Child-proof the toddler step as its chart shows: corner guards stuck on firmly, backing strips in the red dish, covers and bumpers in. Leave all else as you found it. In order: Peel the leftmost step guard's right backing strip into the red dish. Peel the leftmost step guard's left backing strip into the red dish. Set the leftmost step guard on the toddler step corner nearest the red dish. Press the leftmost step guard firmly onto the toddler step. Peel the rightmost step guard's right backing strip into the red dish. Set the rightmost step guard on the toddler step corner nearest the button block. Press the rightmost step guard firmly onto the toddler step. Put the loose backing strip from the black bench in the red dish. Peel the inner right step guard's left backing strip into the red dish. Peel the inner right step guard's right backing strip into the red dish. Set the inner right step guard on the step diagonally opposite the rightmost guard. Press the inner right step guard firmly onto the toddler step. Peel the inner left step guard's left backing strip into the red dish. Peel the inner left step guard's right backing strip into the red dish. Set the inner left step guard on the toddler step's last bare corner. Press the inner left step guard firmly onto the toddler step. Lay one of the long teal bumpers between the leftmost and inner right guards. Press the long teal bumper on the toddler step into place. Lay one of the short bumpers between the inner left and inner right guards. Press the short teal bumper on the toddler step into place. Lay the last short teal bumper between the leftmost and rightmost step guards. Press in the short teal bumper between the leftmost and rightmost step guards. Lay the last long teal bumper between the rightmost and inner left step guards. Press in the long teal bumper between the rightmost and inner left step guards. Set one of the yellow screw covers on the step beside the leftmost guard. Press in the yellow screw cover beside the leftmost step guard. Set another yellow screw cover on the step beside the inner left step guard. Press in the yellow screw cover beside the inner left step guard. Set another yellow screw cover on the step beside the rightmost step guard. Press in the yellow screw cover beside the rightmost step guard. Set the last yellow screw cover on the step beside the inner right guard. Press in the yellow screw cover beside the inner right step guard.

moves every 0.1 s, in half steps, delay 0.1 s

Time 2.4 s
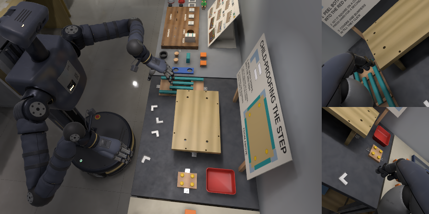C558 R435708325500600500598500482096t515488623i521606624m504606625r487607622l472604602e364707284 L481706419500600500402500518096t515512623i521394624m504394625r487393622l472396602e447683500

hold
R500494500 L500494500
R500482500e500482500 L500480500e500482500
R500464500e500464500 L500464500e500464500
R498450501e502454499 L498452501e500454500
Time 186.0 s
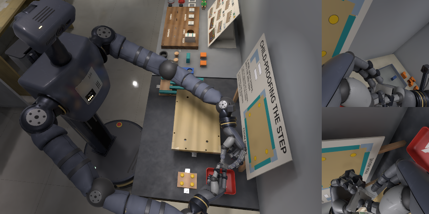C558 R539698302530471591566575503009t515530624i515564625m506543569r490541560l478540555e430684281 L543691304445530422417488554012t515466624i524439625m505439624r490458556l478458551e494682413

Rm500500502l501500502
Ri500498500r500500502l501500502
Rm500501502
hold
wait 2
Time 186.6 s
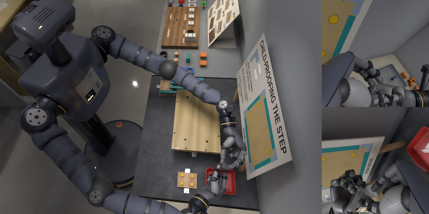C558 R539698302530471591566575503006t515532624i516562625m507543574r490540566l479539559e430684281 L543691304445530422417488554012t515466624i524439625m505439624r490457556l478458550e494682413

hold
Rm500500501 Li498510497
R498502494
R494506481
R491508469
R486512462
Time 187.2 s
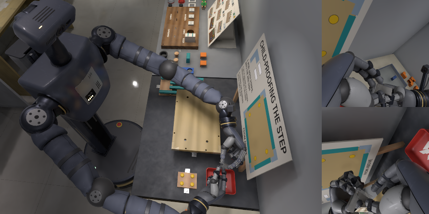C558 R537699298530471591566575502006t515532624i516562625m507543574r490540566l479539559e431684281 L543691304445530422417488554012t515466624i524440625m505439624r490457556l478458550e494682413

R486512460
R486512460
R491508471
R496506487
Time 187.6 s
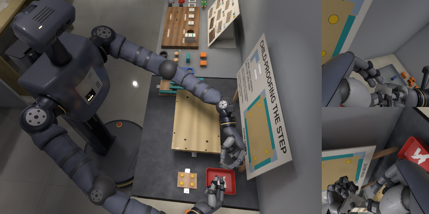C558 R535701291530471591566575502006t515532624i516562625m507543574r490540566l479539559e432683282 L543691304445530422417488554012t515466624i524440625m505439624r490457556l478458550e494682413

hold
hold
hold
Li497511496m501508497
hold
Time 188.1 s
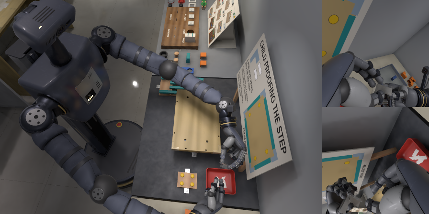C558 R535702290530471591566575503006t515532624i516562625m507543574r490540566l479539559e433682283 L543691304445530422417488554012t515466624i524440625m505439624r490457556l478458550e494682413

Rt499495502i499507502
Rt499482503i498521503
Rt500467501i499535500
Rt501463498i501535497
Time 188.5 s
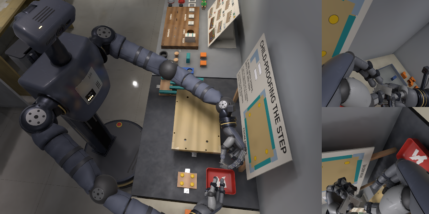C558 R535702290530471591566575503023t514521627i514575628m507543575r490540566l479539559e433682283 L543691304445530422417488554012t515466624i523439625m506438625r490457556l478458550e494682413

Rt501472496i501524496
hold
hold
hold
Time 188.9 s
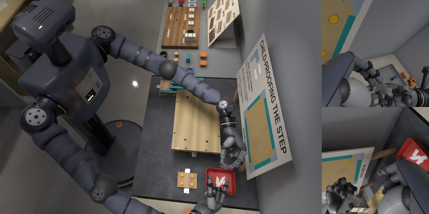C558 R535702290530471591566575503071t515488623i515605624m507543575r490540566l479539559e433682283 L543691304445530422417488554012t515466624i523439625m506438625r490457556l478458550e494682413

hold
hold
hold
Lt503484495
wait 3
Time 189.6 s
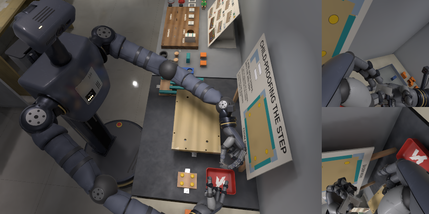C558 R535702290530471591566575503071t515488623i515605624m507543575r490540566l479539559e433682283 L543691304445530422417488554013t515466624i523439625m506438625r490457556l478458550e494682413

hold
hold
hold
hold
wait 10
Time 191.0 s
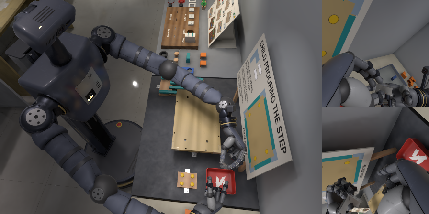C558 R535702290530471591566575503071t515488623i515605624m507543575r490540566l479539559e433682283 L543691304445530422417488554013t515466624i523439625m506439625r490457556l478458550e494682413

hold
hold
hold
hold
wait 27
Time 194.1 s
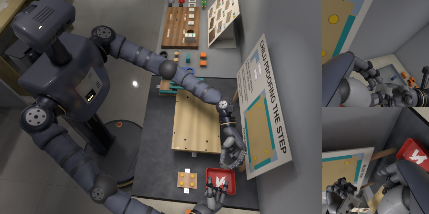C558 R535702290530471591566575503071t515488623i515605624m507543575r490540566l479539559e433682283 L543691304445530422417488554013t515466624i523439625m506439625r490457556l478458550e494682413

hold
hold
hold
hold
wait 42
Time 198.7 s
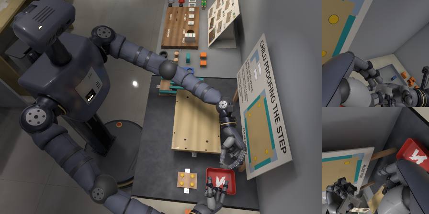C558 R535702290530471591566575503071t515488623i515605624m507543575r490540566l479539559e433682283 L543691304445530422417488554013t515466624i523439625m506439625r490457556l478458550e494682413

R497526505498512499500t500508501i500497501 L501514502511488503500e510494524
R495552510493524498500t500515501i500489501 L499530504521474506500
R490572514493534498500t500515499i500488501 L497540505528466508500
R493574519493538498500t500512494i500488498 L495542504531464507500
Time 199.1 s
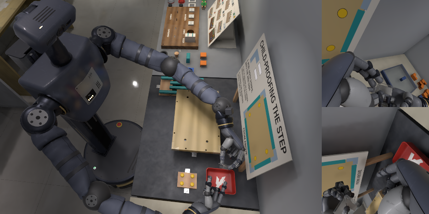C558 R535709291539473588567574493057t515498624i515597626m507543575r490540566l479539559e426688279 L543696305454536419411480542013t515466624i523439625m506439625r490457556l478458550e495681418

R496580522493540498500t500512487i500489489 L497546505534460508500e511472507
R504568528493534498500t501511484i501487482 L499552504536454510500e504478484
R512552532493528498500t501511488i501490485 L501560502543446512500e493480458
R515530527496518499500t501512493i501490492 L503558503543448510500e488480441
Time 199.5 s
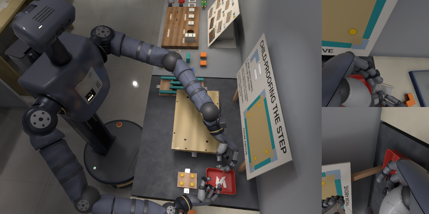C558 R536725297562477575563572470030t517516609i516578609m507543575r490540566l479539559e413702278 L543709306479559422406467500013t515466624i523439625m506439625r490457556l478458550e497675417

R507514515t500510498i501489499 L502546501536456508500
R501502504500502500500t501512499i502488500 L501530502525470505500
Rt501507500i502488500 L498512501511486503500
R500500500i501492500 L501504502
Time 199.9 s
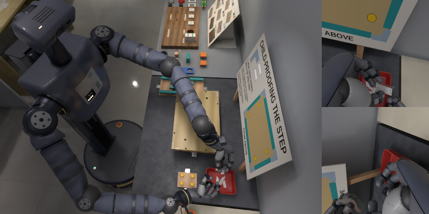C558 R537727299565477573562572468013t517527606i517567608m507543575r490540566l479539559e413703279 L544717306494571430410466473013t515466624i523439625m506439625r490457556l478458550e495673409

Rt500503500i500495500
Rt500505500i500496500
Rt499500500i500498499
Rt500499499i501495498m500500498r500500498l500500499
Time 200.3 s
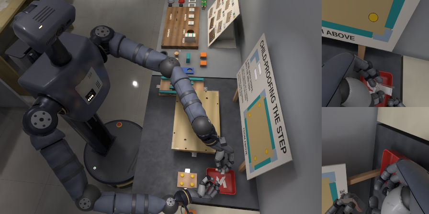C558 R537727299565477573562572468004t517533607i518559608m507543575r490540566l479539559e413703279 L544717306494572431410466473013t515466624i523439625m506439625r490457556l478458550e494672408

R496498501t500502500i500499500m499500500r500500501l500500501
R494496502r500500501
R494496502t500504500m500500501l500500501
Rt500501499i500498499m500501500r500500499l500500499
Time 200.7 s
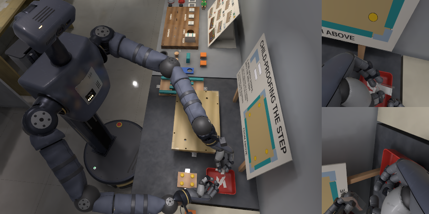C558 R536726299565477573562572467001t517535607i518558608m506543574r490540566l479539560e412703278 L544717306494572431410466473013t515466624i523439625m506439625r490457556l478458550e494672408

Rt500501500i500501500r499500500l500500499
hold
Ri500501500
Rl500500501
Rr501500500
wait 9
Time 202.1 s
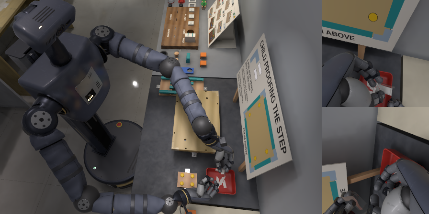C558 R536726299565477573562572468001t517536607i519558608m506544574r490540566l478539560e412703278 L544717306494572431410466473013t515466624i523439625m506439625r490457556l478458550e494672408

hold
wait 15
R500488513
R499474525502498499500
R500466534
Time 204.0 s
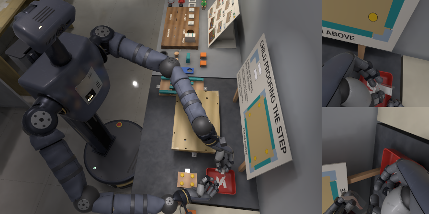C558 R536725301564477573562572468001t517536607i519558608m506544574r490540566l478539560e411702277 L544717306494572431410466473013t515466624i523439625m506439625r490457556l478458550e494672408

R502468533502498499500
R510482524
R517498514
R514506506
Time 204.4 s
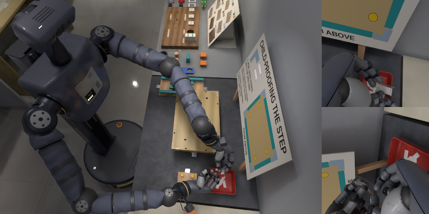C558 R537720306564476573562572469001t517536607i519558608m506544574r490540566l478539560e412699276 L544717306494572431410466473013t515466624i523439625m506439625r490457556l478458550e494672408

R506506498
R501504496i500500501
R500504494 Lt503485495i498512495m499509496
R500504494
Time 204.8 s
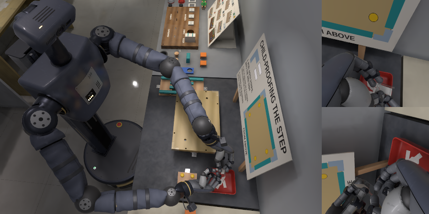C558 R539721306564476573562572469001t517535607i519558608m506544574r490540566l478539560e414700278 L544717306494572431410466473012t515466624i523439625m506438625r490457556l478458550e494672408

R502506493
R502504493
R500504494
R489500493
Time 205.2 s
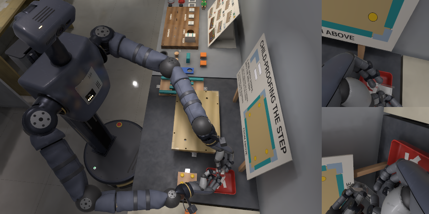C558 R539722305564476573562572469001t517535607i519558608m506544574r490540566l478539560e414701278 L544717306494572431410466473012t516466624i523440625m505440625r490457556l478458550e494672408

R481496493
R483502486
R490512480
R502524479
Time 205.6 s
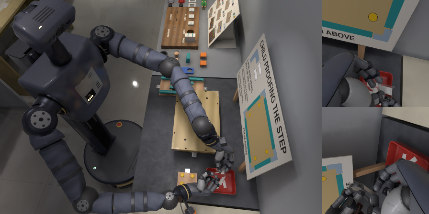C558 R536722303564476573562572469001t517535607i519558608m506544574r490540566l478539560e412701277 L544717306494572431410466473012t516466624i523440625m505440625r490457556l478458550e494672408

R512530478
R509524487
hold
hold
